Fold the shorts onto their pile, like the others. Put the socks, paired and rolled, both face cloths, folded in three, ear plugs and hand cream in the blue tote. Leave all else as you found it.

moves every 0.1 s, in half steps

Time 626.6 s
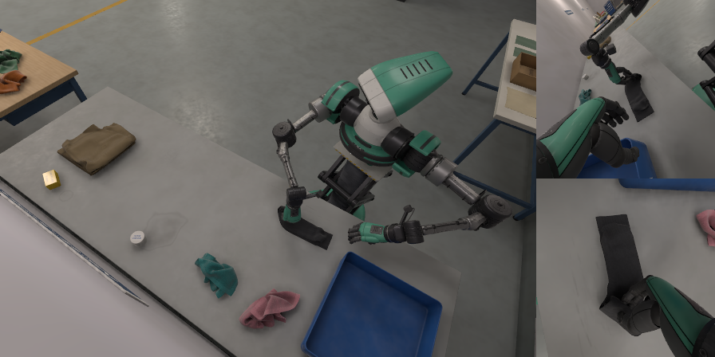C555 R540779398489577563514564425005t515538624i521558625m504558625r487553622l473555609e531728468 L604748354500600500590500457052t515487624i521419625m504419625r487419621l473417609e705705364

R503520482517500504500
R503516485517498504500
R502512487513500502500
R504506489497500500500
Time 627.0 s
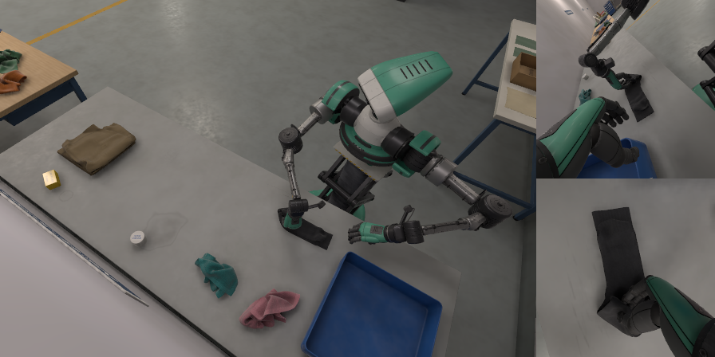C555 R541783395487568572512573433005t515538624i521558625m504558625r487553622l473555609e538727459 L604748354500600500590500457052t515487624i521419625m504419625r487419621l473417609e705705364

R502500493482500497500t501508497
R500498497476500497500t500504498i500496499m500499499r500502500l499502500
R500498497475500495500t500497500i500501500m500502500r500507500l500507500e471506537
R500498497475500495500t500494500i500504500m500504500r500508500
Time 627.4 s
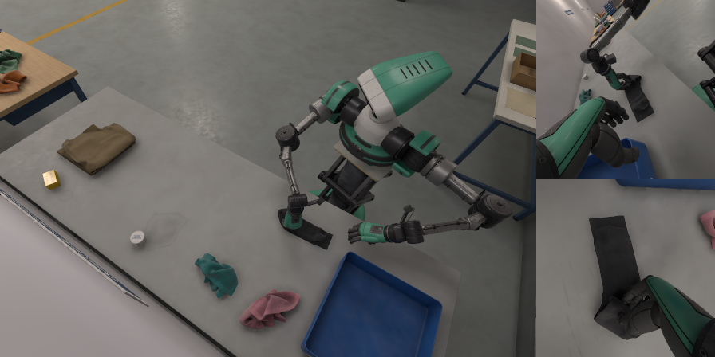C555 R541783393489579561514562423007t515537624i521558625m504559625r487555621l472558609e533729465 L604748354500600500590500457052t515487624i521419625m504419625r487419621l473417609e705705364

R500498497475500495500t500494501i500505500m500504500r500508500l500507500
R500500497475500495500t500492501i500506500m500505500r500507500l500506500
R500500497475500495500t500495500l500505500
R500502500472500495500t500496500i500504500m500504500r500504500l500505500
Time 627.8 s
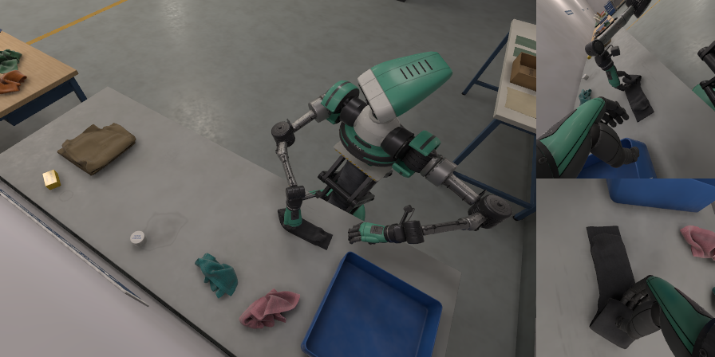C555 R542783392492589545516546413021t515528624i521565625m504564625r487565621l473566609e529732474 L604748354500600500590500457052t515487624i521419625m504419625r487419621l473417609e705705364

R499502498471500493500m500503500r500503500l500504500
R500502500471500493500t500497500i500503500m500504500r500504500l500504500
R500502500469502495500t500497500i500503500m500504500r500504500l500504500
R500504500469502495500t500496500i500503500
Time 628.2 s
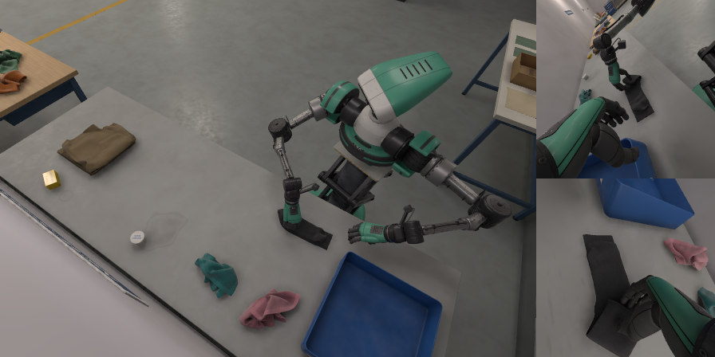C555 R542784391495597524517524405028t515525624i521568625m504569625r487569621l473571609e526736485 L604748354500600500590500457052t515487624i521419625m504419625r487419621l473417609e705705364

R500504500469500495500t500496500i500504500m500503500r500503500l500503500
R500502500471500493500m500503500r500503500l500503500
R500502500474500493500t500497500i500504500m500504500r500504500l500503500
R500504500479500497500t500496500l500503500
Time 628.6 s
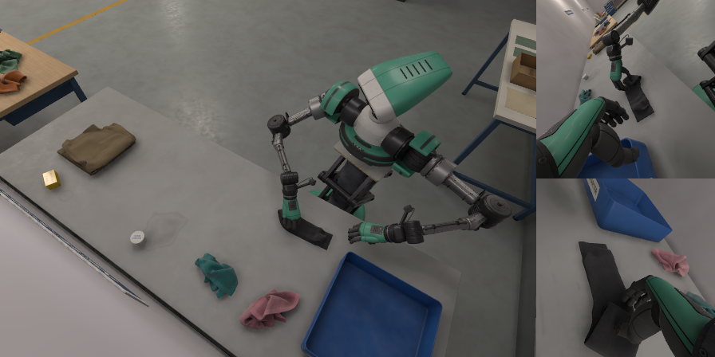C555 R542785390500600502518502402037t515521624i521573625m504573625r487573622l473575609e526741495 L604748354500600500590500457052t515487624i521419625m504419625r487419621l473417609e705705364

R500500500485500497500
R500492503489500496500
R501480504490500498500t501499500
R498468504
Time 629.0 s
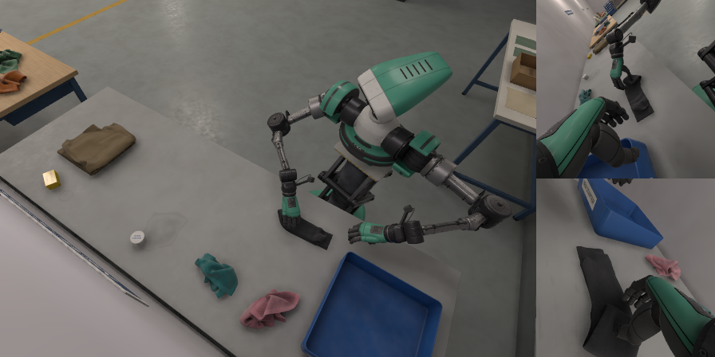C555 R542783390502600493518493402041t515518624i521574625m504574625r487575622l473577609e526742500 L604748354500600500590500457052t515487624i521419625m504419625r487419621l473417609e705705364

R500464506494500500500
R500466506t500501500
R500474506497500500500
R498484501
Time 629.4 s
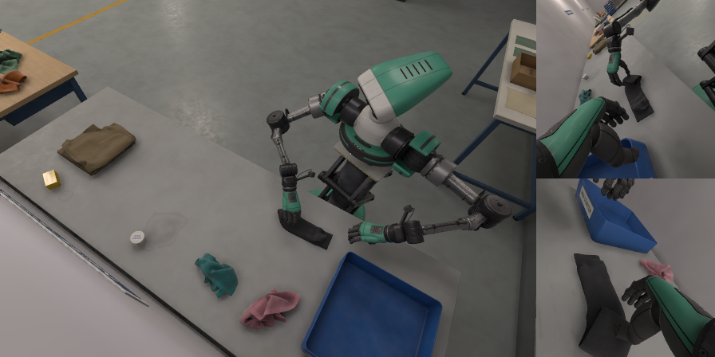C555 R542776391502599490518489402041t516518624i521574625m504574625r487575622l473577609e525740502 L604748354500600500590500457052t515487624i521419625m504419625r487419621l473417609e705705364

hold
hold
R501500510499500498500t500499500i500501500m500501500r500501500l500501500e496492514
R497498521496500498500i500502500m500502500r500502500l500502500e495492528
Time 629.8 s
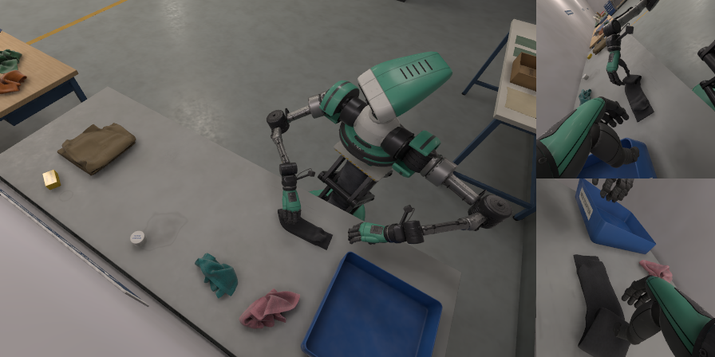C555 R542775391502599489518489402041t515519624i521575625m504575625r487575622l473577609e524739503 L604748354500600500590500457052t515487624i521419625m504419625r487419621l473417609e705705364

R495498531494500500500
R494498534494500500500t500498500i500502500m500502500r500502500l500502500
R495498531496500498500
R496500527496500498500t500499500i500500501m501500500r501500500l499500500
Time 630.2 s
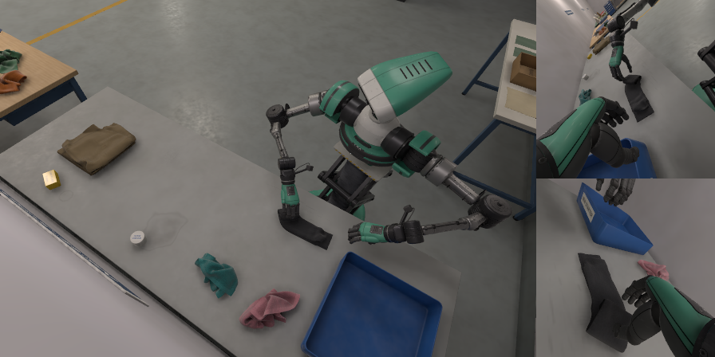C555 R541775398503599485517485403045t515517624i521577625m504577625r487577622l473580609e524739511 L604748354500600500590500457052t515487624i521419625m504419625r487419621l473417609e705705364

R495504522i500499500l500499500
R495512519497500500500t500501500m500498500r500499500
R497520518t500505500i500498500m500499500l500499500
R497524515t500502500m500498500r500498500l500498500
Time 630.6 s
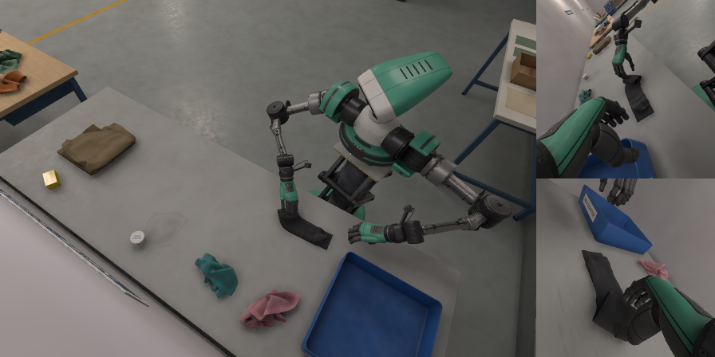C555 R540777402503598483517483403043t515518624i521576625m504576625r488577622l473579609e525739517 L604748354500600500590500457052t515487624i521419625m504419625r487419621l473417609e705705364

R498528510t500503500i500498500m500499500
R498528507t500499500i500499500r500499500l500499500
R498530504
R498528501
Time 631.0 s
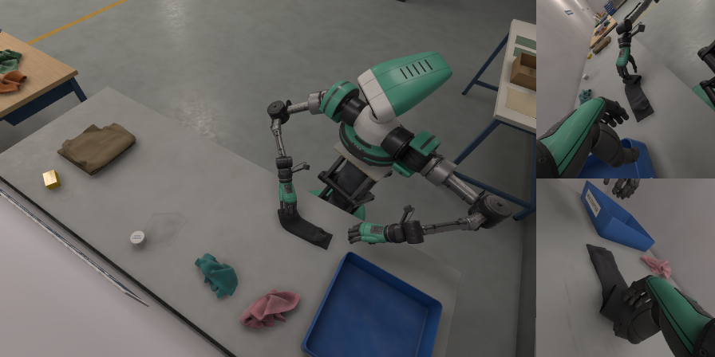C555 R539783404503599483517483403040t515519624i521574626m504575625r488575622l473577609e526740519 L604748354500600500590500457052t515487624i521419625m504419625r487419621l473417609e705705364

R500524500
R500520500t500502500i500498500m500498500r500498500l500498500
R500512500t500504500i500497500m500499500r500494500l500494500
R502506499t500501500m500498500r500498500l500498500
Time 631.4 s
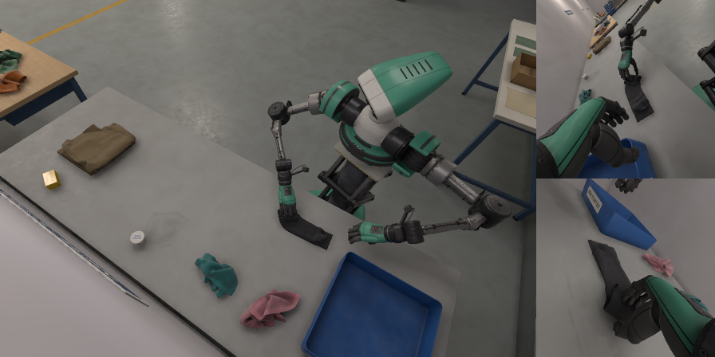C555 R539787404503598483518482403038t515520624i521573626m504574625r488573622l473575609e526741519 L604747354500600500590500457052t515487624i521419625m504419625r487419621l473417609e705705364

R500506497500500500500t500501500i500498500m500500501r500496500l500496500
R500506497499500498500t500505499i500496499m500498500r500496500l500496500
R502504496t500504500i500496500m500496500r500497500l500498500
R500504494500500500500t500501500i500499500m500500501r500497500l500498500
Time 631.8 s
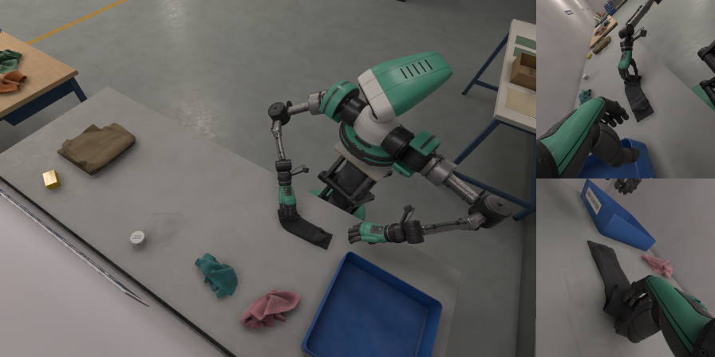C555 R540787403503598481518481403032t515524624i521571625m504571625r488568622l473570609e527742519 L604748354500600500590500457052t515487624i521419625m504419625r487419621l473417609e705705364

R500504494500500500500t500504499i500496499m500499500r500497500l500498500
R502506496t500509498i500494499m500498500r500497500l500496500
R502506496499500498500t500510498i500494499
Rm500499500
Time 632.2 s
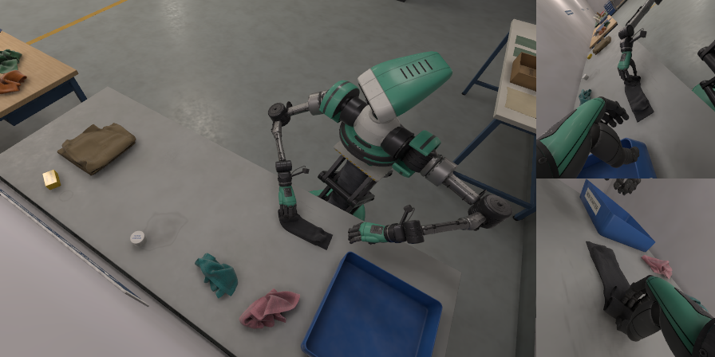C555 R540787402504598480518479404021t515531623i521566625m504568624r488565622l473567609e527742518 L604748354500600500590500457052t515487624i521419625m504419625r487419621l473417609e705705364

R502504499t500505499i500496499m500499500r500498500l500498500
R502504499i500496499m500499500r500498500
R500504497500500500500r500498500l500498500
Rt500503500i500496500m500499501r500498500
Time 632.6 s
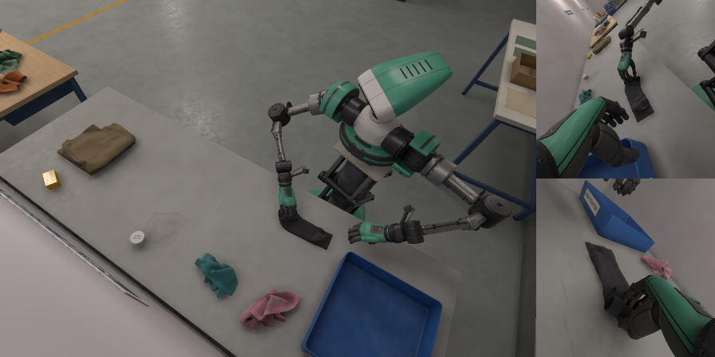C555 R540787401504598479517479404015t515535622i521564624m504566624r488563622l473565609e527743518 L604748354500600500590500457052t515487624i521419625m504419625r487419621l473417609e705705364

Rl500499500
R502504499500500500500i500496500m500499501r500498500l500499500
Rt501504499i500495499m500498500r500498500l500498500
Rr500497500l500497500
Rt500504499i499495499m500499500
R500506500m500499500
hold
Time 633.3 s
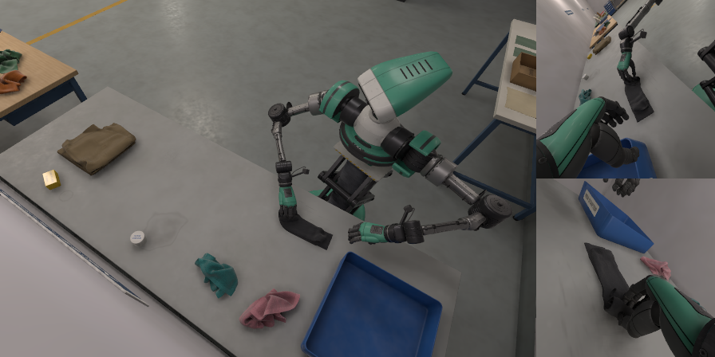C555 R540787401504597478517478404010t515537622i521561625m504562624r488559622l473561609e527743518 L604747354500600500590500457052t515487624i521419625m504419625r487419621l473417609e705705364

Rt501504499m500499500r500499500l500499500
hold
Ri500495499r500499500
Rm500499500
Rr500499500l500499500
Rt501505499
R498504501m500499500
R500498500506496500500r500499500
R500490497513494502500i500495499m500498500
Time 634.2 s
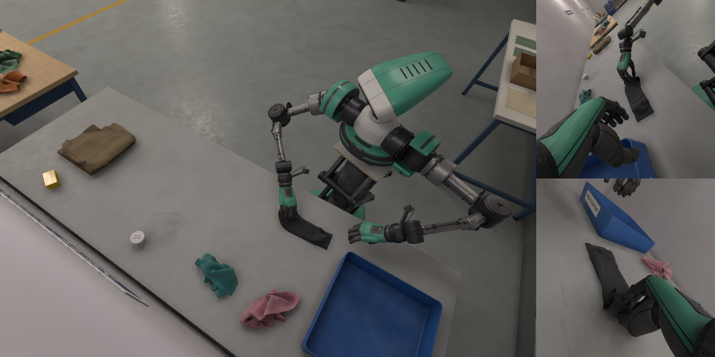C555 R540786401504598480519480404008t516538622i521560625m504562624r488558622l473559609e527743517 L604747354500600500590500457052t515487624i521419625m504419625r487419621l473417609e705705364

R502482493517492504500i500494499r500499500l500499500
R504474489521490506500t500505499r500499500
R505472488524488506500m500498500r500498500l500499500
R505472488524488506500t501506498i500495498l500499500
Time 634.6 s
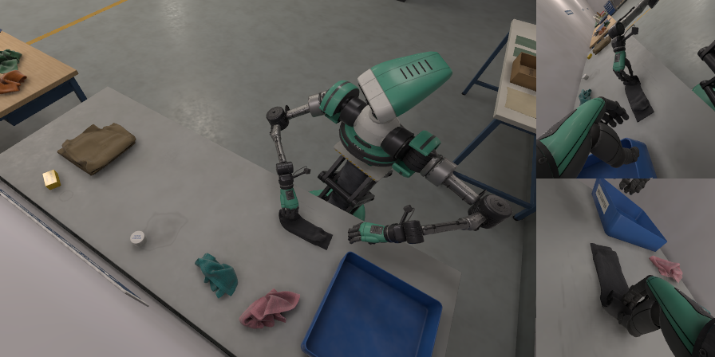C555 R541781399501600496527496404007t515537623i521559625m504560624r488556622l473558609e524740508 L604748354500600500590500457052t515487624i521419625m504419625r487419621l473417609e705705364

R507476486525488508500t501507498i500494498m500498500r500498500l500498500
R507480486525486508500
R508484485523484509500
R511488485519480510500
